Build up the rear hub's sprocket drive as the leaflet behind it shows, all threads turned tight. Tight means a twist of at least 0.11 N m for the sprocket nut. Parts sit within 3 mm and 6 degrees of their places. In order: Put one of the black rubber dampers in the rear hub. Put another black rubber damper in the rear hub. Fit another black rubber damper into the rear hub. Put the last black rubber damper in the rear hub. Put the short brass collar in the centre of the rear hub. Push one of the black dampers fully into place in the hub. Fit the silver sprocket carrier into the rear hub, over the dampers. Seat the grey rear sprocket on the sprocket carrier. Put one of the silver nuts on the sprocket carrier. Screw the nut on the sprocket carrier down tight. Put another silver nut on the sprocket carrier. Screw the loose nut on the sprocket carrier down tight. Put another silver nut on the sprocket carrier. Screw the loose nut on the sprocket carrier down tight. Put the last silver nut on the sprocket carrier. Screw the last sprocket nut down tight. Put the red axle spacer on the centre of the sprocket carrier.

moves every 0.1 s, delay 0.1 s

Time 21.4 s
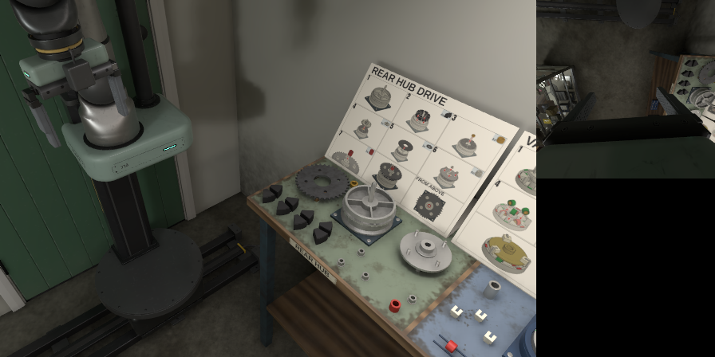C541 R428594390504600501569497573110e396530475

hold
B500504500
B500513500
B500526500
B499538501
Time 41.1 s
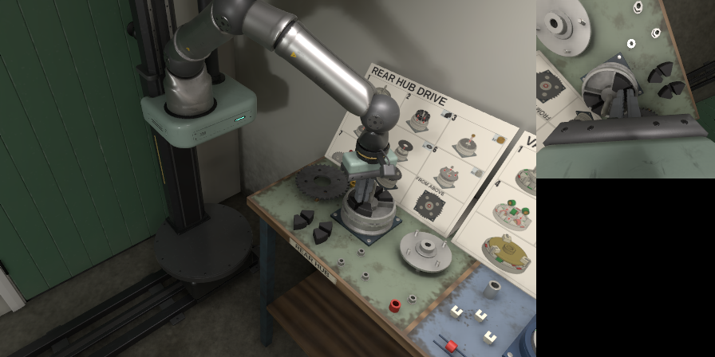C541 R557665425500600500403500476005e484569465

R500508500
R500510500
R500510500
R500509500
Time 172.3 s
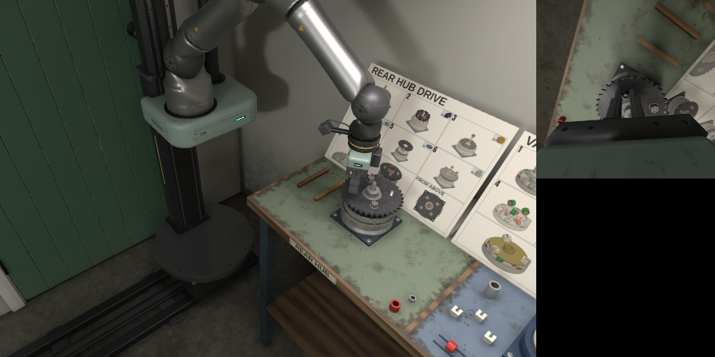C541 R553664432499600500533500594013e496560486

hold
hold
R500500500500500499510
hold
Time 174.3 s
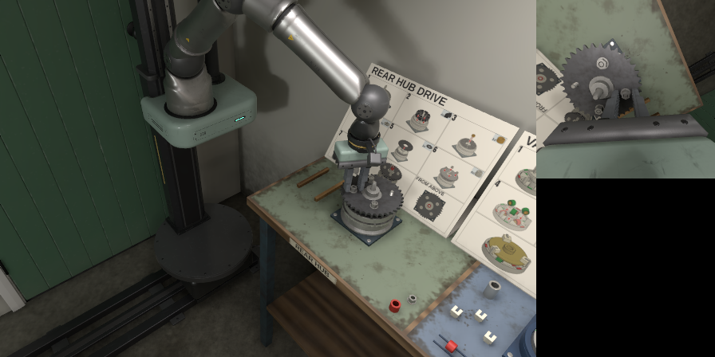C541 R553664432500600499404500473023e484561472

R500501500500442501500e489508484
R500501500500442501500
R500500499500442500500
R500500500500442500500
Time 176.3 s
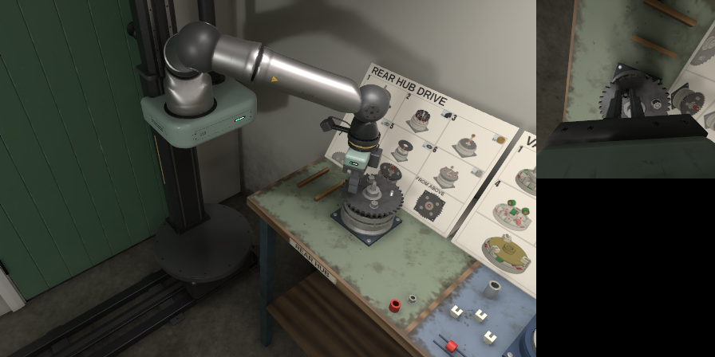C541 R553664432500600500542500591013e467583447

R500501500500502500500
R500501500500512500500e501500500
R500501500500526500500
R500501500500541500500
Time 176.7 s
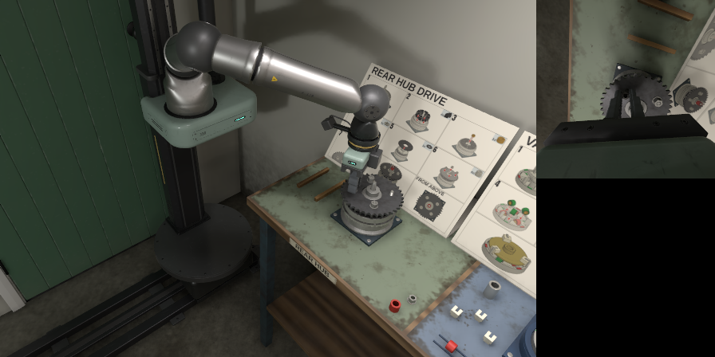C541 R553664432500600500549500587013e467583447

R500501500500553500500
R500501500500557500500e506488509
R500501500500558500500
R500501500500559500500
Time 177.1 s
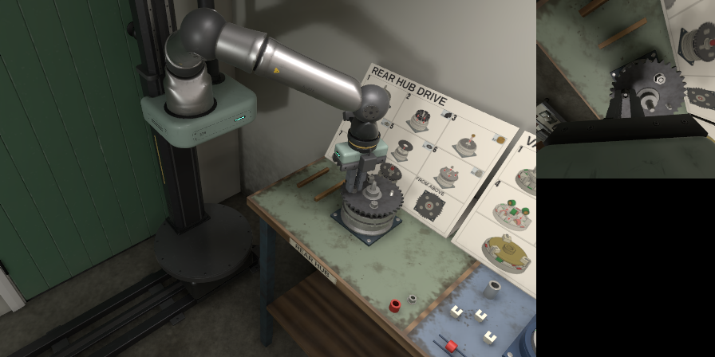C541 R553664432500600500595500531013e469578451

R500500500500558500500
R500500500500558500500e507490510
R500500500500558500500
R500500500500559500500
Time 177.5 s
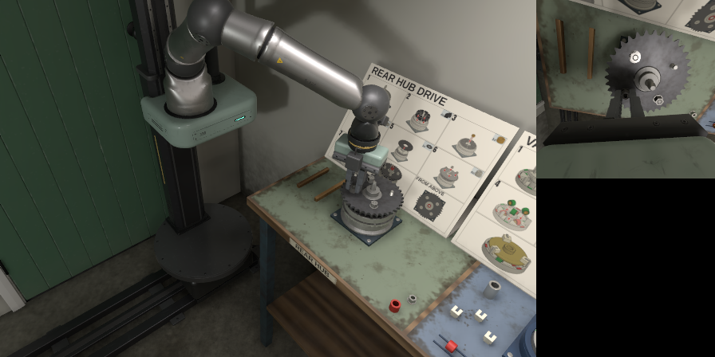C541 R553664432500600500577500436013e472572456

R500500500500559500500
R500500500500558500500
R500500500499558500500
R500500499499558500500e508492512
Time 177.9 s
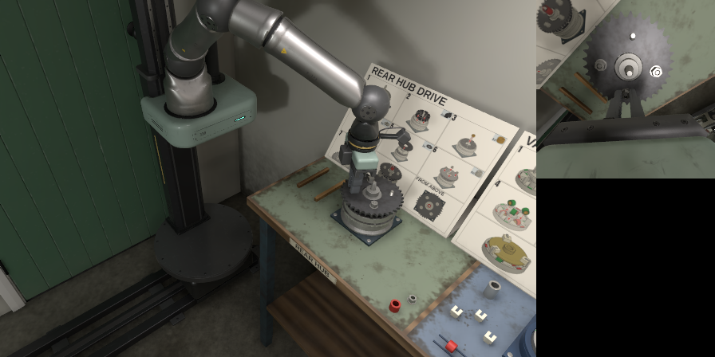C541 R553664432500600500498500400013e477567462

R500500499500558499500
R500500499500559499500
R500500500499559500500
R500500500500558500500
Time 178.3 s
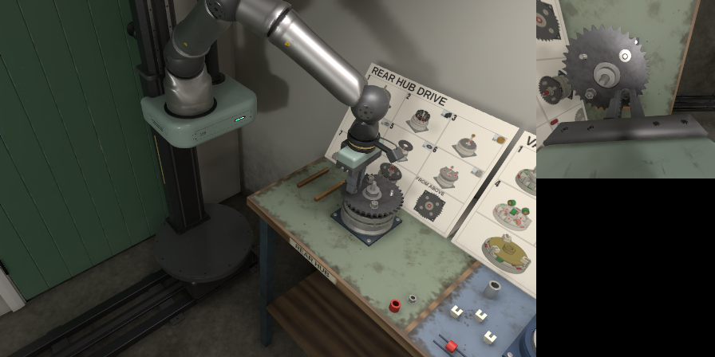C541 R553664432500600500420500440013e481564468

R500500500500558500500
R500500499500558500500e510496512
R499500499499558500500
R499500499499558500500
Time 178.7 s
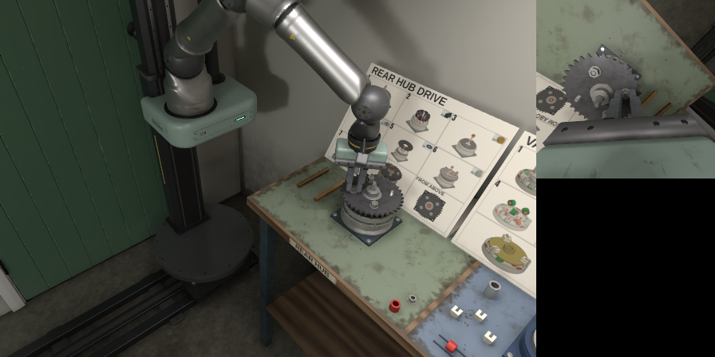C541 R553664432500600500401500513013e486561474

R499500499499559500500
R499500499500559500500e509498512
R499500499500558500500
R499500499499558500500
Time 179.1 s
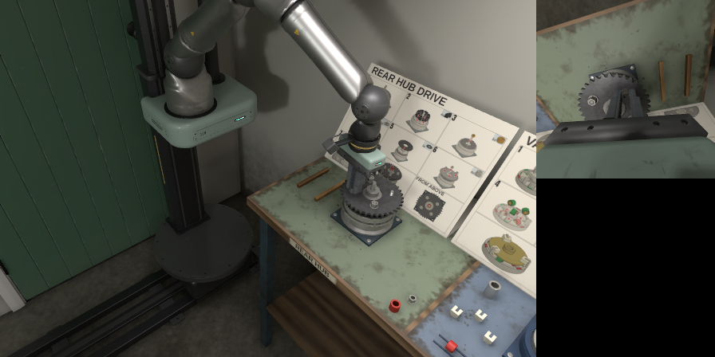C541 R553664432500600501459499591013e491560480

R499500500499556500500
R499500500499546500500
R499500500500533500500
R499500500500517500500
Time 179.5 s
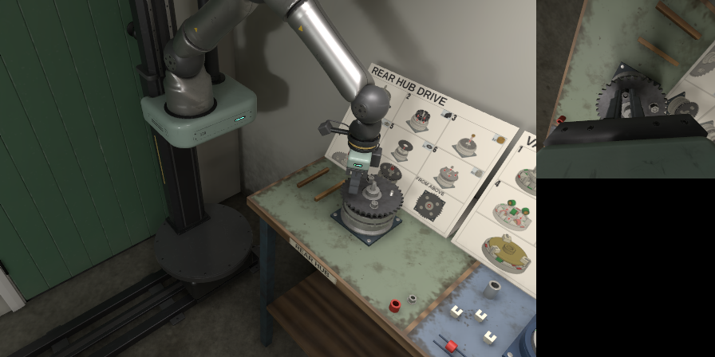C541 R553664432500600500533500594013e496560486

R499500500500505500500
hold
hold
R499500500500500500510
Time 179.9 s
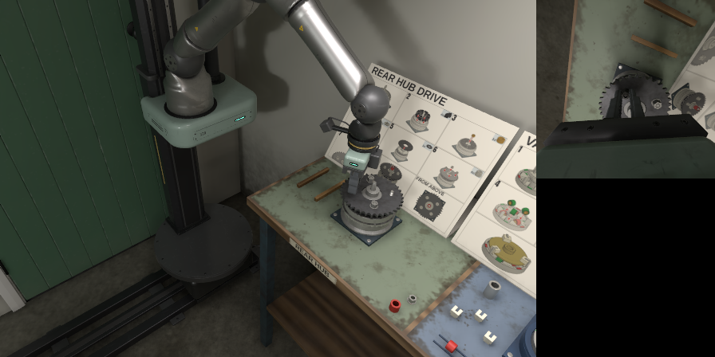C541 R553664432500600500542500591013e497560487

hold
hold
R501500500
R501500500500493500500
R500500500500481500500
